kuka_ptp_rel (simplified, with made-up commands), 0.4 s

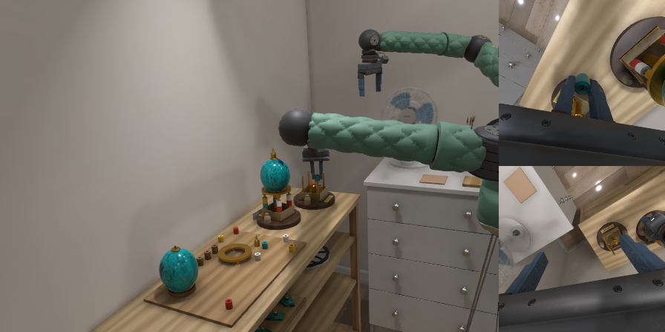R joints 118 40 -95 102 -66 98 -117, 727 -144 1329, 0 0 -100, 0 100 0, 110. L joints 102 34 -110 96 99 -76 8, 823 113 1004, -1 0 -100, 78 63 -1, 21. Torso joints 702. Base. Camera -373 1497 1644, 73 -62 -30, -67 -74 -9

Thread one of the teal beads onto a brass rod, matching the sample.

R: PTP_REL {A1 0.07, A2 0.01, A3 0.03, A4 0.03, A5 0.05, A6 0.04, A7 0.04}
L: PTP_REL {A1 -1.90, A2 -9.18, A3 1.46, A4 -11.79, A5 2.04, A6 -1.01, A7 -2.50}
L: GRIP(15.2)
